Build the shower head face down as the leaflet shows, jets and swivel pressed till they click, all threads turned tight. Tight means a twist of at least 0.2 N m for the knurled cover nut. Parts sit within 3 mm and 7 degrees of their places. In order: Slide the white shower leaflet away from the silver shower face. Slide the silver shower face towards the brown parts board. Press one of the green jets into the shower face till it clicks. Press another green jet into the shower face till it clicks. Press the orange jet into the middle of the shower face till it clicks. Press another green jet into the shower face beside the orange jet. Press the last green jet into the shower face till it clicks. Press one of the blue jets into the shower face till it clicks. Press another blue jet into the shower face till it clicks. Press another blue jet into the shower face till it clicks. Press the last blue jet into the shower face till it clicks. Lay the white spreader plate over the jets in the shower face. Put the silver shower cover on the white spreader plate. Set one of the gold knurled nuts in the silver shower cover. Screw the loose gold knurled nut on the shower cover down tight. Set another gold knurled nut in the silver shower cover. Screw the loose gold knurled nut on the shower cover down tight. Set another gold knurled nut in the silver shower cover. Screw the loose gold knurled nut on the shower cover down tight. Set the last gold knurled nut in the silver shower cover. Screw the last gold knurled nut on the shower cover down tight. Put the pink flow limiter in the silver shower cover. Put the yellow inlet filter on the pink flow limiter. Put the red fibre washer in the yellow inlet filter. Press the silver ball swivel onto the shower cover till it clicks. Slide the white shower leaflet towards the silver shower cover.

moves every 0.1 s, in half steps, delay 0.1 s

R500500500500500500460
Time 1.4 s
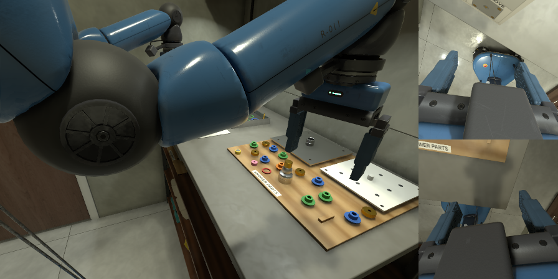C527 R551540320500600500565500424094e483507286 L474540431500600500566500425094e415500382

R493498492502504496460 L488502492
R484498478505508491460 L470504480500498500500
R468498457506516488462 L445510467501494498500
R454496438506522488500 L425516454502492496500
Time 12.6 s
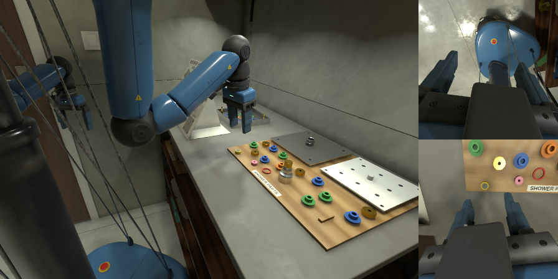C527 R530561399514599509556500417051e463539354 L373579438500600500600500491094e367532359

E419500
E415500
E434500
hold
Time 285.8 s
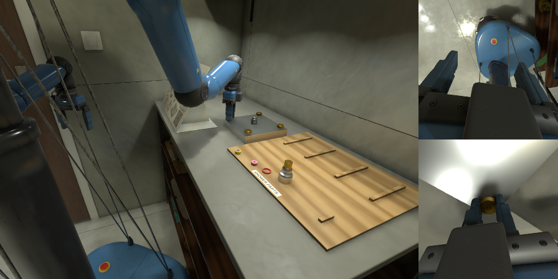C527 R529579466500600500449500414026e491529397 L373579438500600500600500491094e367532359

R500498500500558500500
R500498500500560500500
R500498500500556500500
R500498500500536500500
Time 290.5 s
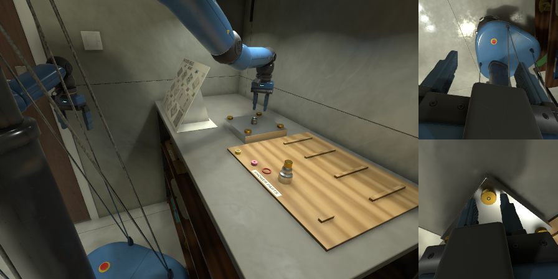C527 R566573480500600500593500464038e517501418 L373579438500600500600500491094e367532359

R502530501
R502518501
R500508500
hold
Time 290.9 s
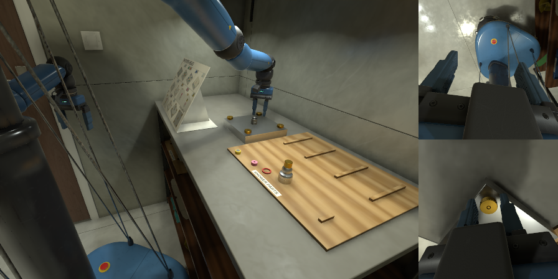C527 R566579480500600500593500464038e518498420 L373579438500600500600500491094e367532359

hold
R500498500500500500462
hold
hold
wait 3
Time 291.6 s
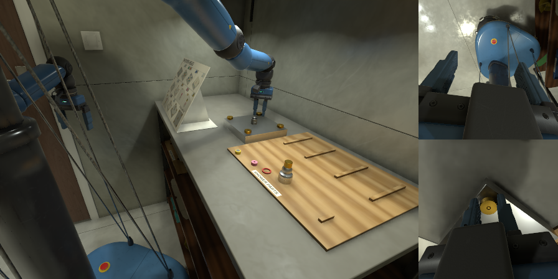C527 R566579480500600500593500464027e518498420 L373579438500600500600500491094e367532359

hold
hold
R498498499500514500500
R498498499500526500500
R500498500500532500500
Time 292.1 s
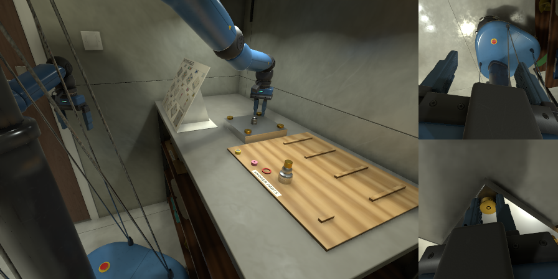C527 R566579480500600500591500458026e518498420 L373579438500600500600500491094e367532359

R500498500500532500500
R500498500500530500500
R500498500500526500500
R500500500500516500500
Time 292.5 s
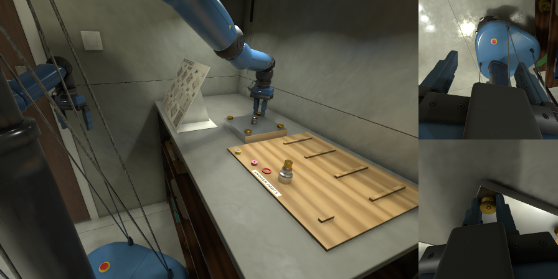C527 R566579480500600500579500439026e518498420 L373579438500600500600500491094e367532359

hold
R498500499500504500500
hold
hold
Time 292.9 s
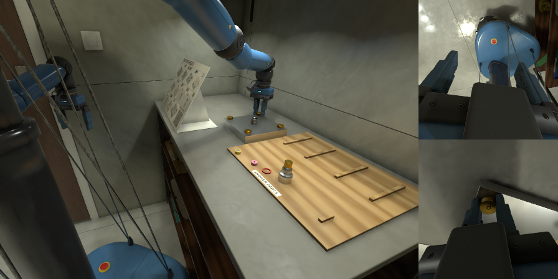C527 R566579480500600500578500437026e518498420 L373579438500600500600500491094e367532359

hold
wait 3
R500500500500502500512
hold
hold
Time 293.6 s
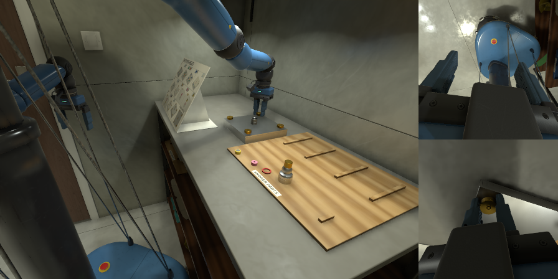C527 R566579480500600500577500437026e518498420 L373579438500600500600500491094e367532359

hold
hold
R500498500
R500492500
